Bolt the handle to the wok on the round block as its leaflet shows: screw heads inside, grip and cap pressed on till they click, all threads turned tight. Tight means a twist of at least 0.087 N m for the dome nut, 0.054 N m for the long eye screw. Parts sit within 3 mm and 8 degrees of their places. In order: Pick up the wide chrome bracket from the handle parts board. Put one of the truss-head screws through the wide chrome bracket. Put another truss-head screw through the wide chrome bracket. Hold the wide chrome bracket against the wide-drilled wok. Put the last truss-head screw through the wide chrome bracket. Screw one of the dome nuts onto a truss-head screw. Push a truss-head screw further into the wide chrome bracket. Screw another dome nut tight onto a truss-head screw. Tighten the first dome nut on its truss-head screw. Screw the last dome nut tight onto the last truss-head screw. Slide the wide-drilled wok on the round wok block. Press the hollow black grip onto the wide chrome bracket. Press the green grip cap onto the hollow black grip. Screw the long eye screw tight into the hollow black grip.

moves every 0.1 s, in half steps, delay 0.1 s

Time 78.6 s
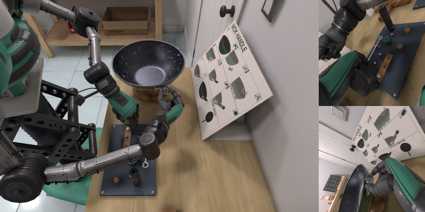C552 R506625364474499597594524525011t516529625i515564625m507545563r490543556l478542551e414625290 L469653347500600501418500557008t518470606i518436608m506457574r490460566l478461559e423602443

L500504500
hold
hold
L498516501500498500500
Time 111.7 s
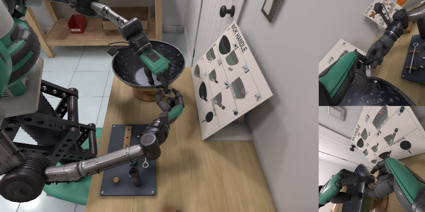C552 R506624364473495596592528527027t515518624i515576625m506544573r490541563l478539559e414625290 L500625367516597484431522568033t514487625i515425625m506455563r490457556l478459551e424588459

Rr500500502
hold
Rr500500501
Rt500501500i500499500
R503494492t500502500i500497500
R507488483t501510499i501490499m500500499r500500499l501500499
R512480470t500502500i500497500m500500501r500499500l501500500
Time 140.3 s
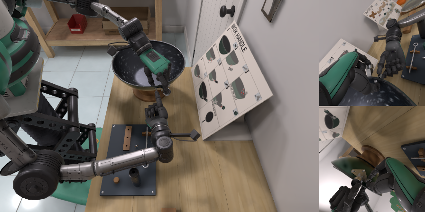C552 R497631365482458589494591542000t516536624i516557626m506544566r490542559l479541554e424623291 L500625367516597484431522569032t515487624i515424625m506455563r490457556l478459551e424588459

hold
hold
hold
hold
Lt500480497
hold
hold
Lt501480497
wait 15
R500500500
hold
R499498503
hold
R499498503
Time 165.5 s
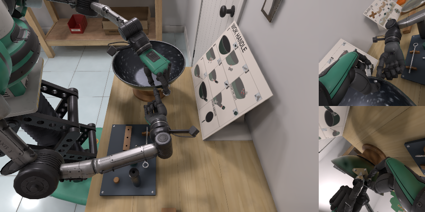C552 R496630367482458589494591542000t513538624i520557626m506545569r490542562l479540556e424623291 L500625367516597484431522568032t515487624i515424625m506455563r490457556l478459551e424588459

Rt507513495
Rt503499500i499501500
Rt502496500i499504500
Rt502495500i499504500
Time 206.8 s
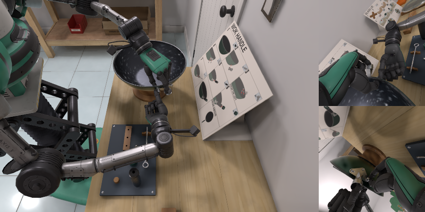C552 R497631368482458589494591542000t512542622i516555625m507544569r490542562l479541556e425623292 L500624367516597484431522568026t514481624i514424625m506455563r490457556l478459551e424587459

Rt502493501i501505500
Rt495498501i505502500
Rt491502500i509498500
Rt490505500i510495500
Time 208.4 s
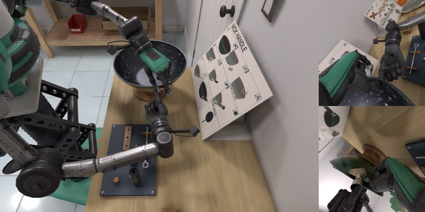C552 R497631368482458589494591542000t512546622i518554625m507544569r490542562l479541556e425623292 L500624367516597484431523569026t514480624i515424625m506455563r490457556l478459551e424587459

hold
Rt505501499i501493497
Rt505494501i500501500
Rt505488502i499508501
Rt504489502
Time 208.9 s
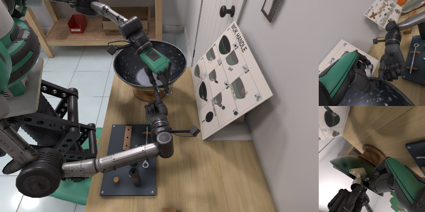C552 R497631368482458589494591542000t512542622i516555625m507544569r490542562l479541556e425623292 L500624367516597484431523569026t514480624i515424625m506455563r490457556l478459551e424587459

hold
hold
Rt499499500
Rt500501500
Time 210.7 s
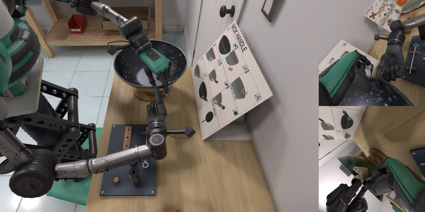C552 R497630368482458589521586546006t515532625i515562626m507544574r490540566l478539560e417626293 L500624367516597484431522569026t514480624i515424625m506455563r490457556l478459551e424587459

hold
hold
Rt500503500i500496500
R501500502t500506500i501494500
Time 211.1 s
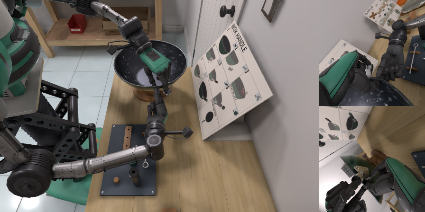C552 R497630368482458589523586546006t515532625i515562626m507544574r490540566l478539560e417626293 L500624367516597484431522569026t514480624i515424625m506455563r490457556l478459551e424587459

Rt500506500i501493500
Rt500506500i501492500
Rt500505498i501493498
Rt502515494i503483493m500499498r500500498l501500498
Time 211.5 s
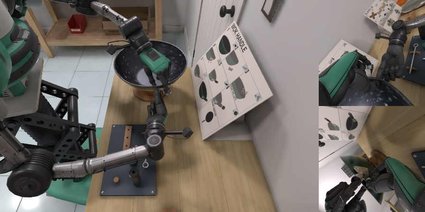C552 R498631368482458589522586546000t515536625i516558627m507544574r490540566l478539560e417626293 L500624367516597484431522569026t514480624i515425625m506455563r490457556l478459551e424587459

Rt503525489i505474487m500500497r500500497
Rt504528487i506470485l501501497
Rm500500497r500500497
Rt506516492m500500497r500500497l501500497
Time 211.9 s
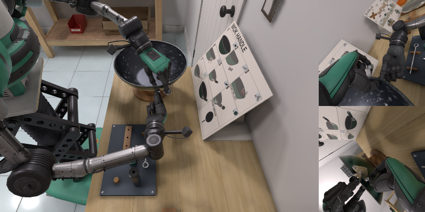C552 R497631368482458589522586545000t512549620i517553625m507544572r490540564l479540557e417626293 L500624367516597484431523569025t514480624i515424625m506455563r490457556l478459551e424587459

Rm500500497r500500497l500500498
Rt504490505i500503501m500500504r500500504l500499504
Rt504494505
Rt505498501i501493497m500500504r500500503l500500503
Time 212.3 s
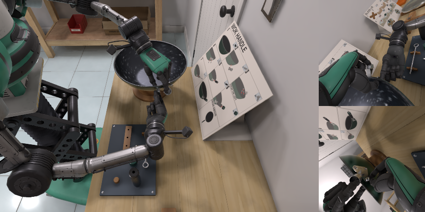C552 R497631368482458589522586546000t512547622i516554625m507544571r490540564l479539557e417626293 L500624367516597484431523569025t514480624i515424625m506455563r490457556l478459551e424587459

Rt505511495i503482493m500500498r500501498l500501498
Rt507521488i505473486r500500497l501500497
Rt506519490m500500497r500500497l501500497
Ri505475487m500500497r500500497l501501498
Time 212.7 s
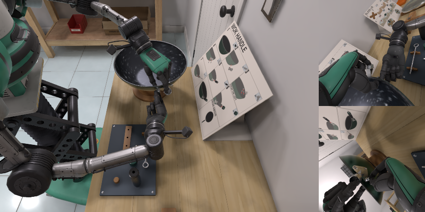C552 R497631368482458589522586546000t512550620i517553625m507544571r490540563l479539557e417626293 L500624367516597484431523569025t514480624i515424625m506455563r490457556l478459551e424587459

Ri505475487m500500497r500500497l500500498
Rm500500497r500500497l500500498
Rm500500497r500500497l500500498
Rm500500497l500501498
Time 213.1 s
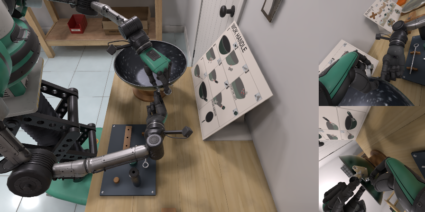C552 R497631368482458589522586546000t509551619i517553625m507544568r490540560l479540554e417626293 L500624367516597484431523569025t514480624i515424625m506455563r490457556l478459551e424587459

Rm500500497r500501498l500501498 Lt503487498
Rm500500497r500501498l500501498
R500500500500500500500m500500497 L500500500500500500500
Rm500501498r499501499l500501499
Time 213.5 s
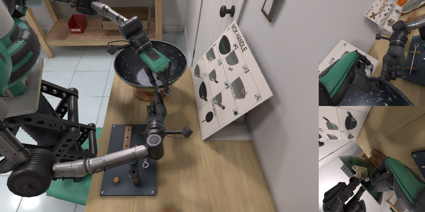C552 R497631368482458589522586545000t509551619i517552625m507544564r490541557l478541551e417626293 L500624367516597484431523569025t514479624i515424625m506455563r490457556l478459551e424587459

Rt508514492i505476488r499501499
Ri505478488r499501499 Lt502489498i502515497
Rt508514492i506478489r500502499 Lt502490498i502514497
Rt507508496i504484493m500501498r500501498l500501498 Lt502489498i502515497
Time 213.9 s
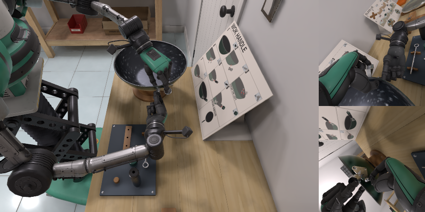C552 R497631369482458589522586545000t508550619i517551624m507545563r490542556l478542551e417626293 L500623367516597484431523569024t514479624i515425625m506455563r490457556l478459551e425587459

R501496497499498507500t506499499i503493498m500501497r500501498 Lt502487498i502516497
R501496497498494514500t505486504i502507503m500499500r500500499l500499500 Lt502485497i502519496
R499498498498492514500t504491503m500497513r500498511l501497510
R500498500t502491503i500505502l501497510
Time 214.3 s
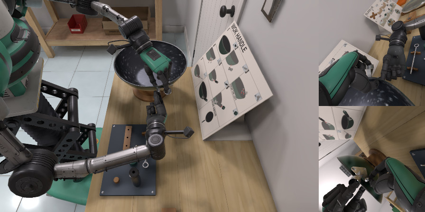C552 R497631368482458589515588545000t511543621i518555626m507545562r490543555l478542550e418625293 L500623367516597484431523569024t514479624i515426625m506455563r490457556l478459551e425587459

Rt502496501i499501500 Lt503485497
Rt502499499i500491497m499501502
Rt503507497i502484494m500500497r500500498l500500498
R501500502498500501500t502509497i502485494r500500497l501500497
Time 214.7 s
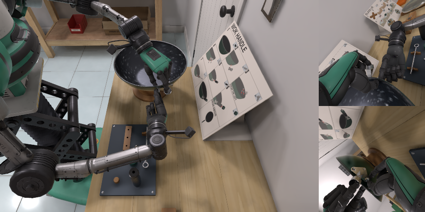C552 R497631368481458589513588545000t513538622i519553626m506544573r490541565l478539559e420625293 L500623367516597484431523569023t514478624i515426625m506455563r490457556l478459551e425587459

R500498500497496508500t502509498i501487495m500500497 Lt503486497
R504494498498494514500t503509498i500485494m500500497r500500497l501501497
R504494498499494512500t502508497i500483492m500500497r500500497
Rt502508497i499481491m500500497l500500498
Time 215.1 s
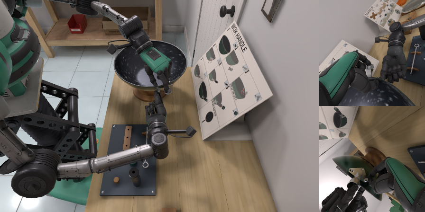C552 R496632369481458589505590543000t515547619i522550625m506543569r490541561l479540555e422624292 L501623367517597484431523569022t514477624i515425625m506455563r490457556l478459551e425587459

Rt503510496i499479489m500500497r500501497l500500498
Rt506512495i504478488m500500497l500500498
Rt507514494i505476487m500500497r500501497l500501498
R502496499500500504500m500500497l500501498
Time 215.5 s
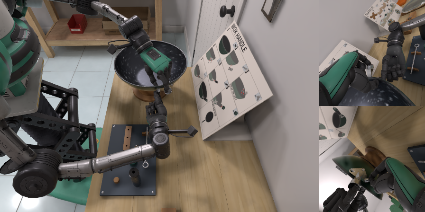C552 R497632368481458589504590543000t509548619i517549624m506543566r490541558l479540553e422624292 L500623367517597484431523569022t514477624i515425625m506455563r490457556l478459551e425587459

R502496499497496512500i505476487m500501498r500501498
R501496497499494512500t509514494i505476487l500501499
Ri505476487m500501499r500501499
hold
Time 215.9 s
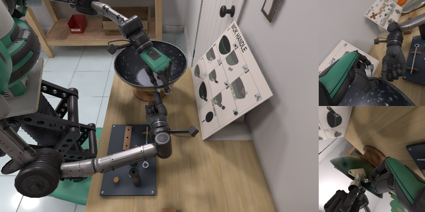C552 R497632368481458589497590543000t509549619i517548624m506544563r490542556l478541551e424623292 L500623367517597484431523569022t514477624i515426625m506455563r490457556l478459551e425587459

R500500500t507505498i504484493m500501498r499501498l500501498 L500500500500500500500
Rt506497501i502492497m500501497
Rt506490503i502500500m500501498
Rm500500502r500500501l501499502 L497502499
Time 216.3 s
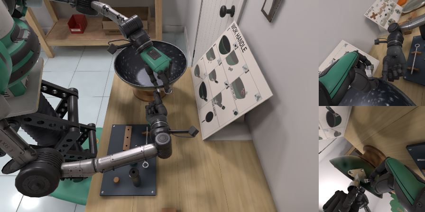C552 R497632368481457589497590543000t509545620i518548625m506545561r490543555l478542549e424623293 L501623367517597485431523569022t514477624i515427625m506455563r490457556l478459551e425587459

Rt504494502i501500500m500499505r500499503l501499503
R500498500m500499505r500499504l501498504
R500498500498498505500t502509497i501489496m500499504r500499504l501499503
R500498500495494513500t504519492i503478489r500500502
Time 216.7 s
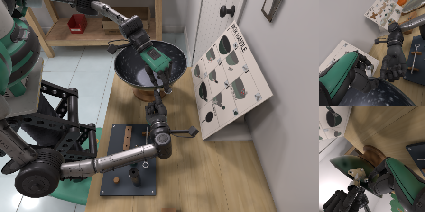C552 R497632368481457589497590543000t513539622i519550625m506545565r490542558l478541553e424623292 L501623367517597485431523569021t514477624i515427625m506455563r490457556l478459551e425587459

R502498499496492515500t504523490i503474486m500500499r500500499l500501499
Rt504517493m500501498r500501497
Rm500500497l500501498
R502496499m500500498r500501498
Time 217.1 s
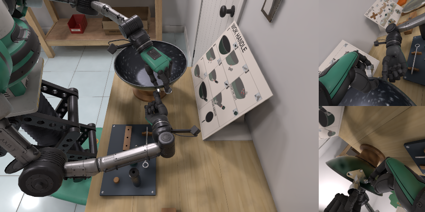C552 R497632369481458589488591541000t509549619i518545624m506545565r490542557l478541552e426622293 L501623367517597484431523569021t515477624i515427625m506455563r490457556l478459551e425587459

Rl500500499
Rt509514494
R501496497499498507500
R501496497498494514500t508512494i505479488m500501499r500500499
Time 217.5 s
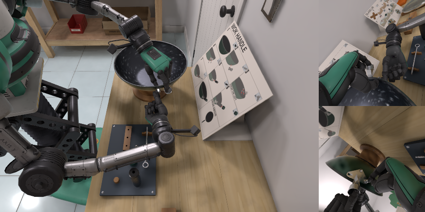C552 R497632369481458589488591540000t508549619i518545624m506545563r490543556l478542551e426622293 L501623367517597484431523569021t515477624i515427625m506455563r490457556l478459551e425587459

R502496499498494514500t507505498i504487494m500501497r500501498l500501498
Rt506496501i502495498
Rt506491503i502502501
Rt506492503m500499502r500499502l501499502
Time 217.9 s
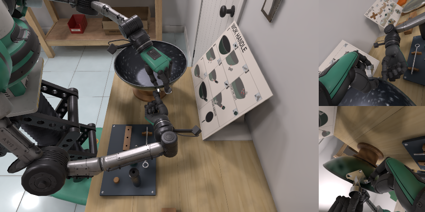C552 R497632369482458589480590539000t508546619i518546624m506546561r490544555l477542549e428622293 L501623367517597485431523569021t514477624i515427625m506455563r490457556l478459551e425587459

Rm500499505r500498503l501498503
R502498499499498503500m500499506r500498504l501498504
R503498501498496510500t502498500r500499503l501499503
R501498502496494515500t502509496i501488495m500500503r500500503
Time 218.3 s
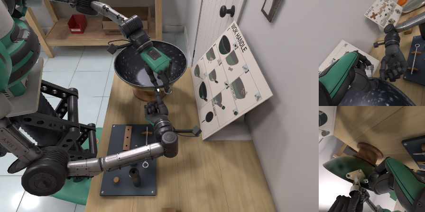C552 R497632368481458589477590538000t512540622i520549625m506544566r490542559l478540553e429621293 L501623367517597485431523569021t514477624i515427625m506455563r490457556l478459551e425587459

R501500502497494512500t504519492i503478489m500500501r500500501
R503498501t504521491i502475486m500500498r500501498l500501499
Rt504515494i501478488l500501498 Lt503488498
Rt507513495i505477487m500500497r500501497
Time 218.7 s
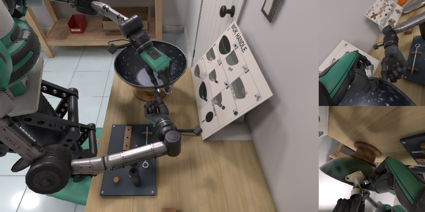C552 R497632369481458589471589536000t509550618i518545624m506544566r490542558l478541553e431621294 L501623367517597484431523569021t515477624i515427625m506455563r490457556l478459551e425587459

Rt508513495m500501498l500501498
Rt509515494i505476486m500501498
Rt509515494
hold
Rt508507497i504483491m500501497r499501498l500501498
Rt506499501i502491496
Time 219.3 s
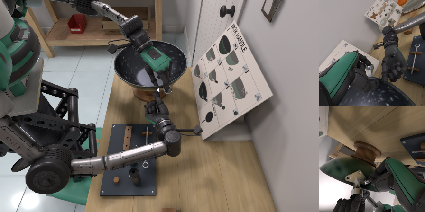C552 R497632369481458589471589536000t509552619i518545624m506545563r490543556l478542551e431621294 L501623367517597484431523569021t515477624i515427625m506455563r490457556l478459551e425587459

Rt506492504i502499500r500501498
Rt505492503m500499502r500500501l501499501
Rm500498504r500499503l501498503
Rm500498505r500498504l501498504
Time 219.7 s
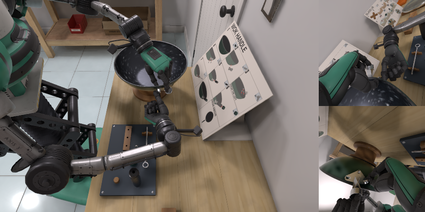C552 R497632368481458589471589536000t511547621i521547625m506546561r490544555l478543549e431621294 L501623367517597485431523569021t514477624i515427625m506455563r490457556l478459551e425587459

Rt503496501i500497499m500499504r500498504
R500498500m500500503l501499502
Rt503496501m500500502
Ri500498499l500500501
